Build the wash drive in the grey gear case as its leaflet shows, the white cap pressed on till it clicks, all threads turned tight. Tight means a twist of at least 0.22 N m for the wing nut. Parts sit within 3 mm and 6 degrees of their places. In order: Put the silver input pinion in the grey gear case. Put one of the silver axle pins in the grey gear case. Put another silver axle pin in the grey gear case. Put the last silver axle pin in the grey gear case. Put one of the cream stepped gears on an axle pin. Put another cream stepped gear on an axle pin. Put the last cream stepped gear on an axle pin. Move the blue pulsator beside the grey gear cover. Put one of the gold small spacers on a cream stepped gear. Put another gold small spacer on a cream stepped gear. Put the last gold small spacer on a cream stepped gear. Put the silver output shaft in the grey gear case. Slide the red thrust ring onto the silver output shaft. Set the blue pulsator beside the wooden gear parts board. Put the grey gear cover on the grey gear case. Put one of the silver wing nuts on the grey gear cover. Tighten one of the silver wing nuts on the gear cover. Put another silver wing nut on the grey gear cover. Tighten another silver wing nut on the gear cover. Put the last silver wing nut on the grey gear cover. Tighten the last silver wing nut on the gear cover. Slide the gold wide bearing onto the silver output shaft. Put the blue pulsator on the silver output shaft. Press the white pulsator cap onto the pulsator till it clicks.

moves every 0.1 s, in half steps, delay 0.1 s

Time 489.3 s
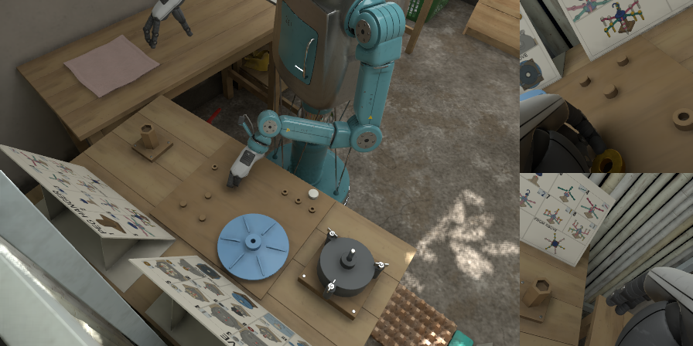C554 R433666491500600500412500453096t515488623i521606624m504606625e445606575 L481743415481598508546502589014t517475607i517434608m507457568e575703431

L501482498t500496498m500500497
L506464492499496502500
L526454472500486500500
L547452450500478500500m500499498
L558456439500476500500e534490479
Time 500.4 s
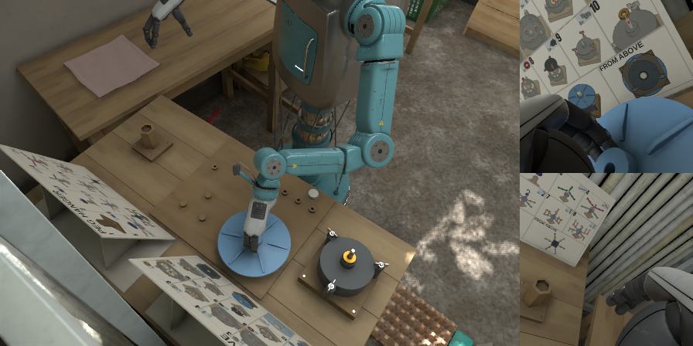C554 R433666491500600500412500453096t515488623i521606624m504606625e445606575 L496724357499600498521502598035t515479624i522430625m504429625e572686401

L553414484500510500500t502474493i498516496
L568424478501514498500t502473492i499517495m500510496
L576432475501516498500m500510497
L583442473500518500500i499517495
L588450472500520500500
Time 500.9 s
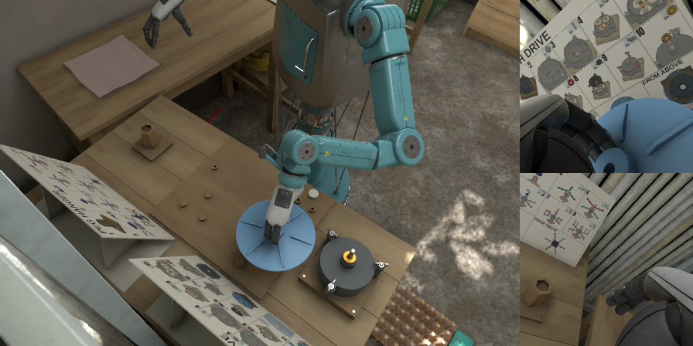C554 R433666491500600500412500452096t515488623i521606624m504606625e445606575 L511703351499600498532502595034t515479624i522430625m504430625e587676394

L592460470500520500500
L594468469500520500500
L595476467500520500500
L595484467498520499500
L590494471498520499500
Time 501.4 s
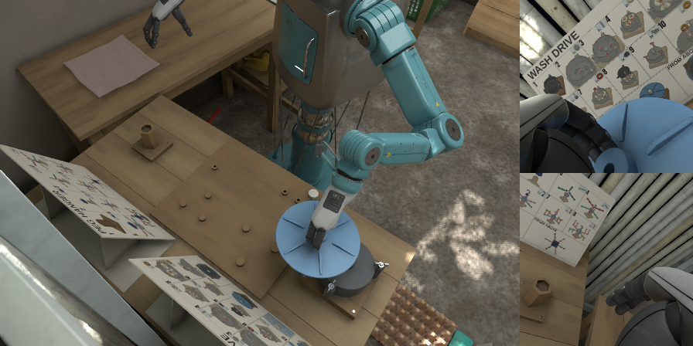C554 R433666491500600500412500452096t515488623i521606624m504606625e445606575 L535693344498600499549502587034t514479624i521430625m503429625e608670399

L579504474500516497500
L555514481501512498500
L533520489
L517512496498502499500
L506504499
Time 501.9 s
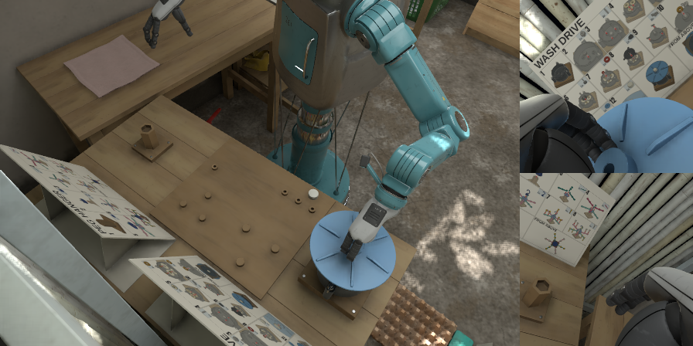C554 R433666491500600500412500453096t515488623i521606624m504606625e445606575 L553695338498600499561502580034t514479624i521430625m503429625e615672406

hold
hold
L499502502500496500500
L497504503500492500500
L497510503
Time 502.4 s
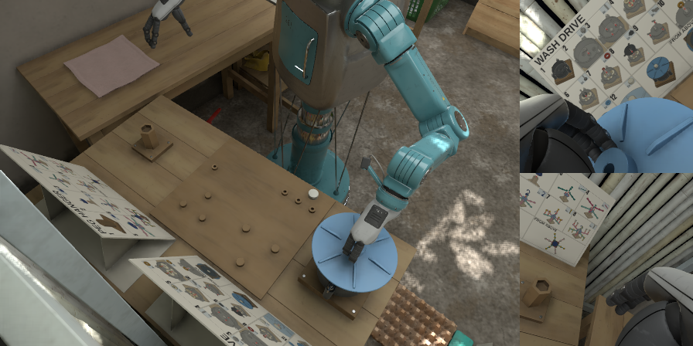C554 R433666491500600500412500453096t515488623i521606624m504606625e445606575 L554696338499600498559502581034t514479624i521430625m503429625e615673407

L499514502500498500500
L500520500
L500524500
L500528500
L500530500
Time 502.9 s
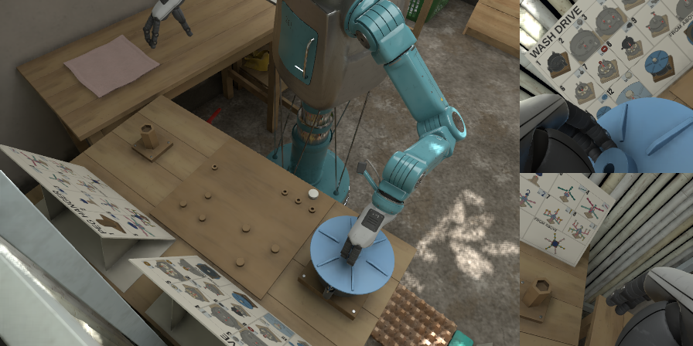C554 R433666491500600500412500453096t515488623i521606624m504606625e445606575 L554701338499600498558502582034t514479624i521430625m503429625e615675409

L500526500t504474493
L500518500
L500508500
hold
hold
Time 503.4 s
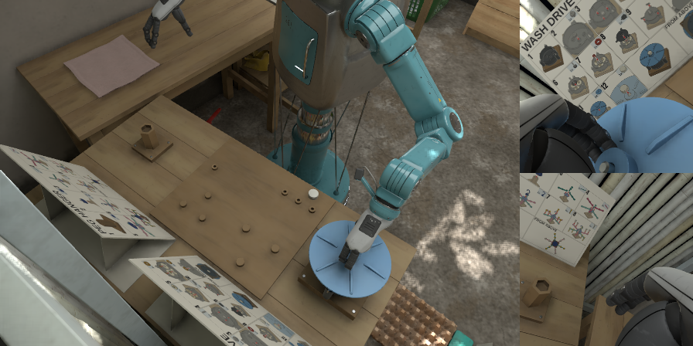C554 R433666491500600500412500453096t515488623i521606624m504606625e445606575 L554707338499600498558502582034t516479624i521430625m503430625e615677410

hold
Lt501486497i499509498m501505498
Lt499500500i500501500m500501500
Lt500501500i500499500m500499500
L500496500t500501500i500498500m500498500
L500494500t500501500i500498500m500497500
L500490500t500502500i500497500m500497500
L500474500t500507500i500492500m500492500
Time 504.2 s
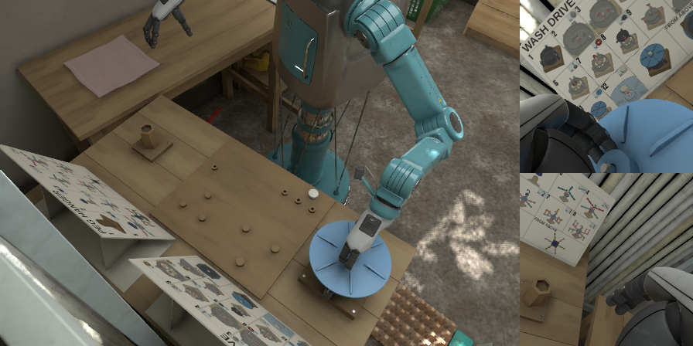C554 R433666491500600500412500453096t515488623i521606624m504606625e445606575 L554706338499600498558502582039t515482625i521427625m504427626e615677410

L500458503500502500500t500508500i500490500m500490500
L496456517500512500500
L492466535500524500500t500503500
L490482549501532498500
L488498558503534500500
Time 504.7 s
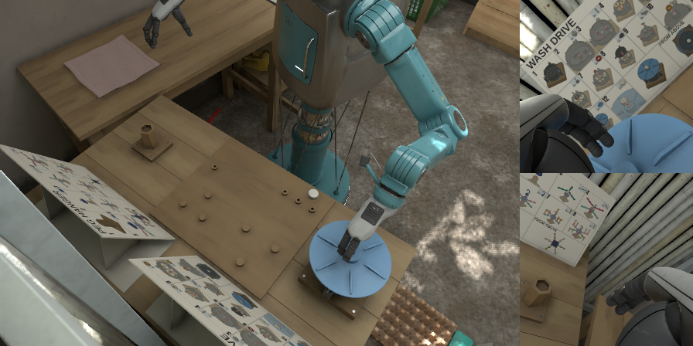C554 R433666491500600500412500453096t515488623i521606624m504606625e445606575 L553697342498600498565503576058t515490625i521417625m504417626e616674409

L486512567502534501500
L484520575500536500500
L482528584500532500500
L481534588503528500500
L481540591503522500500
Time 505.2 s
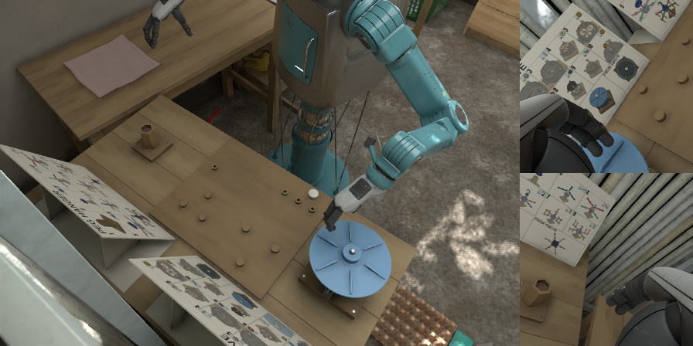C554 R433666491500600500412500453096t515488623i521606624m504606625e445606575 L549700361498600498585502552058t515490625i521417625m504417626e620677418

L481544588502516501500
L481548588502510501500
L481550586500508500500
L482556581
L484560575
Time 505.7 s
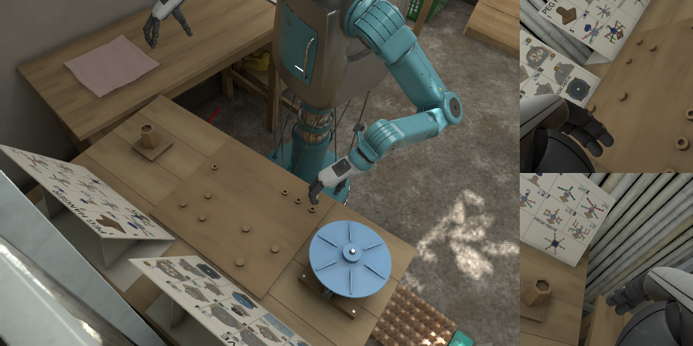C554 R433666491500600500412500453096t515488623i521606624m504606625e445606575 L544712385498600499592502539058t515490625i521417625m504417626e624683433

L487560565502502501500
L489558551
L493552530
L496540515
L501522506
